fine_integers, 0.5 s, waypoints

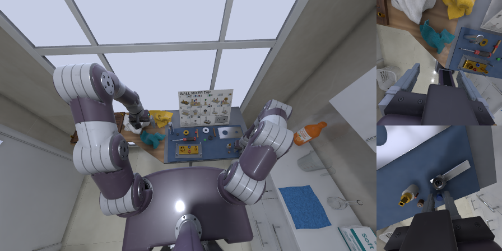R 320 -397 39, 1 -1 -100, -28 -96 0, 28. L 430 215 289, 0 0 -100, 0 -100 0, 94. Base. Camera 12 -7 920, 53 -5 -84, -9 -100 0
31975,-39724,3916,31052,-4401,117,2753,42991,21476,28900,31392,-2,-76,9400,0,0,0

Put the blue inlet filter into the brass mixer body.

32087,-39622,6103,31049,-4402,108,802,43028,21476,28880,31381,-2,-83,9400,-4,-2,-2
